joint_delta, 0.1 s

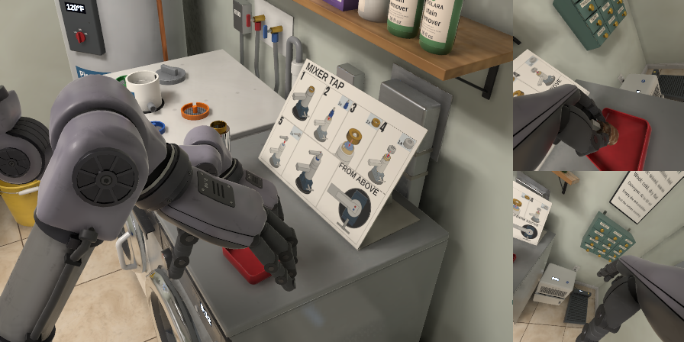R joints 19 18 130 -162 110 -168, 457 -199 403, 0 0 -100, 100 0 0, 96, tips 15 -12 123, 26 105 124, 5 106 125, -16 106 122, -40 102 103. L joints 12 -8 73 -2 -49 -10, 550 190 85, 1 0 -100, -99 17 -1, 16, tips 15 -30 124, 22 -61 126, 5 -61 125, -12 -43 56, -28 -40 51. Torso joints 775. Base. Camera 430 -603 822, 12 80 -59, 99 -15 -1

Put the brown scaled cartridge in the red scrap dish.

L511508438509551500485t501489497i500506497m500504498r500500500l500500500 B500500500
